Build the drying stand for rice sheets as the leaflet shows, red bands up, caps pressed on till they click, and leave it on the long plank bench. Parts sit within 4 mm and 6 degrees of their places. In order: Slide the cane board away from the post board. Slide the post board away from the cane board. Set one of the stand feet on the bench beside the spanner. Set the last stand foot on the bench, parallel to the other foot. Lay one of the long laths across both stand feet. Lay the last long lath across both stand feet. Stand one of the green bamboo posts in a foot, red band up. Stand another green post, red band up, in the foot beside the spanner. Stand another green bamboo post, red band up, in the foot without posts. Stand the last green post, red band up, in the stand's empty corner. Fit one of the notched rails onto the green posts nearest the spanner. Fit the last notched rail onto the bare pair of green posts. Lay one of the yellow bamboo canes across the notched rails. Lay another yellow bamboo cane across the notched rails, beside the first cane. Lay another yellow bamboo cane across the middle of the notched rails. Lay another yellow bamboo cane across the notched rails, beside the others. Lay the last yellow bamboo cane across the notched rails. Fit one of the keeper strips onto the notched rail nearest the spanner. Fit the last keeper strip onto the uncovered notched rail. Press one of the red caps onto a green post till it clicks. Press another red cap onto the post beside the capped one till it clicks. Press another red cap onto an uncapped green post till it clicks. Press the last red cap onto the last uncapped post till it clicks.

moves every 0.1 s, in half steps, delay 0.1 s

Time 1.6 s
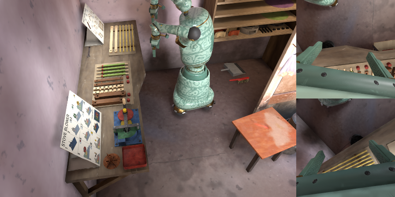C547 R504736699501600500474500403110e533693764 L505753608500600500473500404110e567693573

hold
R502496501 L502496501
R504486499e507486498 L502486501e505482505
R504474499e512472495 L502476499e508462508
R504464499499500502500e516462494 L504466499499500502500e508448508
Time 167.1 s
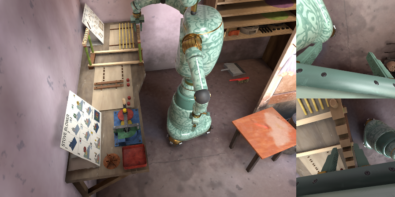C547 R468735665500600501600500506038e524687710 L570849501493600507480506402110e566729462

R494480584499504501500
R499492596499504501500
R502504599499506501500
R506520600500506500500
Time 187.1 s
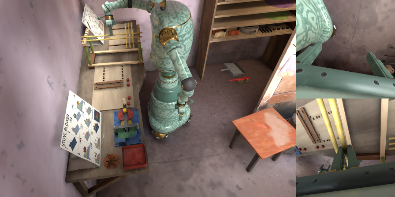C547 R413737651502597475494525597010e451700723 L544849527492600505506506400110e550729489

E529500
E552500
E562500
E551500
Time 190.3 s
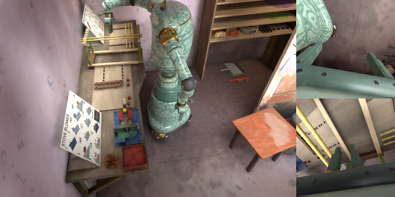C547 R410739667498598479522521595021e458698730 L544849527492600505506506400110e550730489

R492546588505534496500
R494548588505534496500
R495550587505534496500
R498550589505534496500
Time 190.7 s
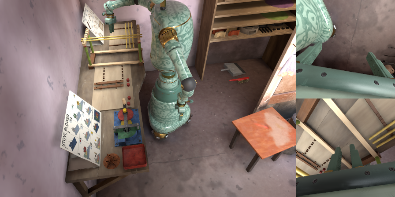C547 R408750687497599483547516587021e468700737 L544849527492600505506506400110e550730489

R502550587505534496500
R506548586507534496500
R510546587507534496500
R515546590505536496500
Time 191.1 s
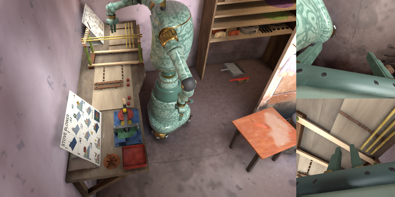C547 R409761706497599489569511572021e476700742 L544849527492600505506506400110e550730489

R523544587505536496500
R528542585505534496500
R533540586505534496500
R537538587506534498500
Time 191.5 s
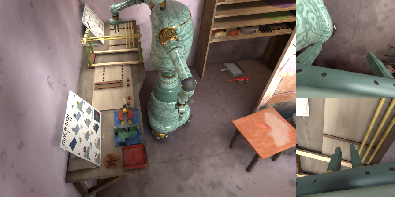C547 R414771726497600493586506551021e483699745 L544849527492600505506506400110e550729489

R542536588506534498500
R545536585505534496500
R544534581505534496500
R538532576505532496500
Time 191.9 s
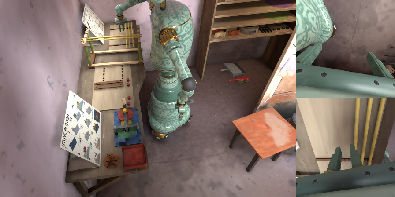C547 R423780745499600497596502526021e490696747 L544849527492600505506506400110e550729489

R529526560503524497500
R519518542502516499500
R511510522502508499500
hold
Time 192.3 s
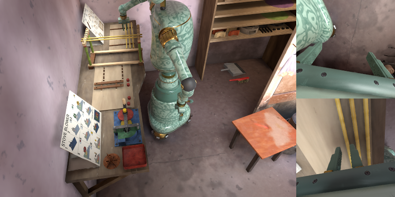C547 R429785757500600500599500510021e492696748 L544849527492600505506505400110e550730489

hold
hold
R500522500500500500503
R500544500
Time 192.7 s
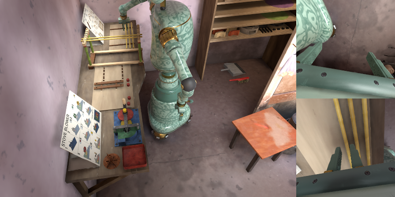C547 R429786757500600500600500510024e492696748 L544849527492600505506506400110e550730489

R501550498
R500546500
R500540500
R500532500
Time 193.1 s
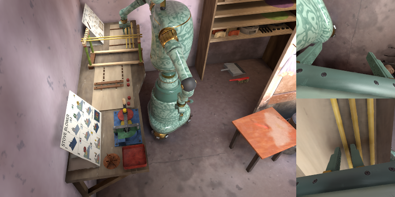C547 R429797757500600500600500510024e489701746 L544849527492600505506506400110e550730489

R500518500
hold
hold
hold
R500500500501500502476
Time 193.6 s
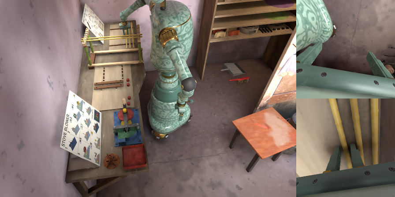C547 R429800757500600500600500510024e487703746 L544849527492600505506505400110e550729489

hold
hold
hold
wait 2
R502476499
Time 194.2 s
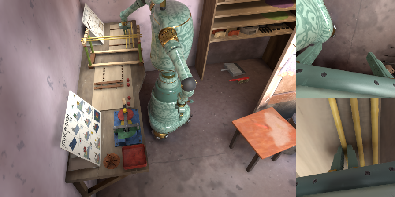C547 R429800757500600500600500510010e487703746 L544849527492600505506505400110e550730489

R499454496500496500500
R480446477498484501500
R461446454495472504500
R450444438495468504500
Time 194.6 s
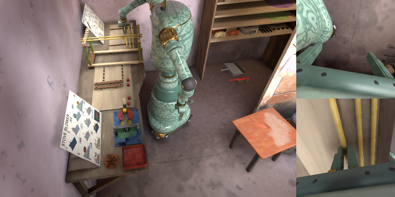C547 R426791753499600499598501519010e489700747 L544849527492600505506505400110e550730489

R447440429495468504500
R449438424495468506500e477496494
R451438423495468506500e477496492
R456434424495466504500e470496490
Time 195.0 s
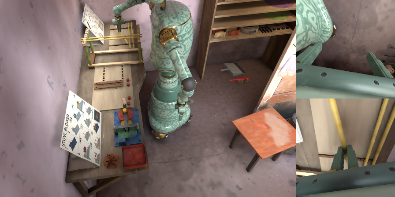C547 R415777738495600495590506542010e486699746 L544849527492600505506505400110e550730489

R459434423493464504500e472500490
R465432421493464504500
R471430421495464504500
R478424421495464504500
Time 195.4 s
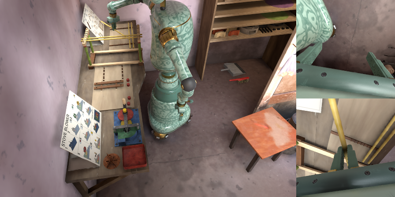C547 R406762720494599489575511565010e480699744 L544849527492600505506505400110e550730489

R487424423495464504500
R495426422495464504500
R500428418493464504500
R507432414492464502500
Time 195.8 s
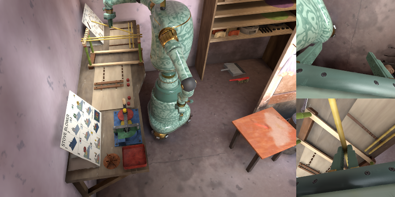C547 R404746703495599484553516583010e473697741 L544849527492600505506505400110e550730489

R510438411494464502500
R514448404495464504500
R519458400497464503500
R523470399496464501500e460490471
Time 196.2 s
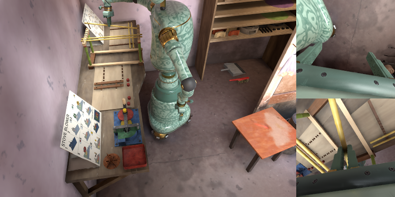C547 R406733682497598479528521594010e466695736 L544849527492600505506505400110e550730489

R526484400494466502500
R524506415495468504500
R520524437497470503500
R511532467496478501500
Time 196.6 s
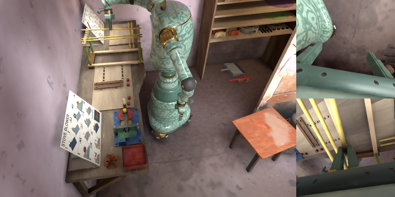C547 R411732662501597477502523597010e457695729 L544849527492600505506506400110e550729489

R505530488496488501500
R501518498
hold
hold
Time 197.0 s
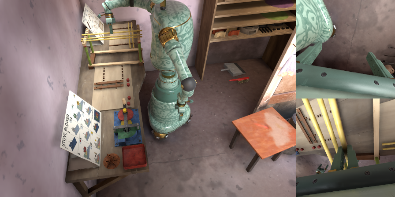C547 R412737659502597475494525597010e456699728 L544849527492600505506505400110e550729489

R499508502
R497516505
R497520505
R499520502
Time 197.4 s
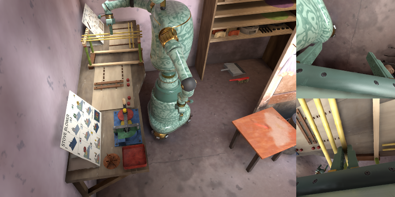C547 R412739659502597475494525597010e456700728 L544849527492600505506505400110e550729489

R502512499
R502504499
hold
hold
R500502500500500500511
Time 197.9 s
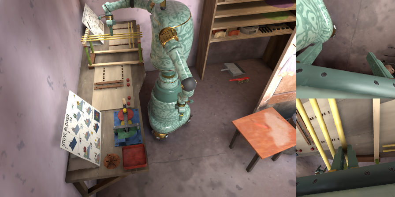C547 R412741659502597475494525597010e457701728 L544849527492600505506506400110e550729489

hold
R500500500
hold
hold
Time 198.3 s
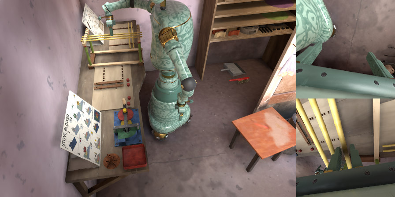C547 R412742660502597475494525597021e457701728 L544849527492600505506506400110e550729489

hold
R500478506
R500460513500504500500
R499466523502516499500
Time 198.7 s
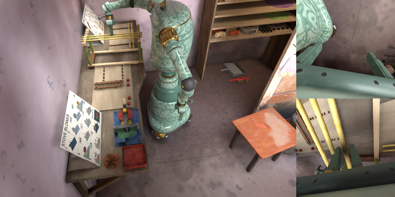C547 R412740660502597475494525597021e457701728 L544849527492600505506506400110e550729489

R499482538503528497500
R500506554503532495500
R499530565503534495500
R500546573505536494500
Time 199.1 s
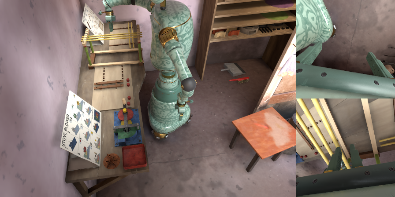C547 R412736668500597476512524596021e461697733 L544849527492600505506506400110e550729489

R503556577505536496500
R503562577505534496500
R503564579505534496500
R503566579503534497500
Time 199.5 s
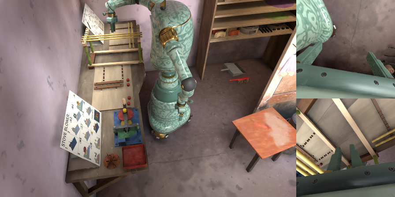C547 R412748685497598480539519590021e471699739 L544849527492600505506506400110e550729489

R505566576503534497500
R509562577505536496500
R513558577507536496500
R520550580507534496500
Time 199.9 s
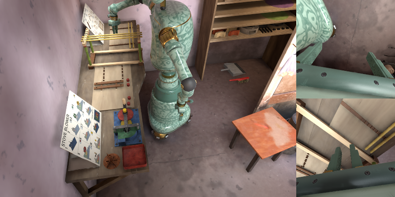C547 R413763702495599484562515577021e480700743 L544849527492600505506506400110e550729489

R528542584505534496500
R535536586505534496500
R540532590507534496500
R542528590507534496500
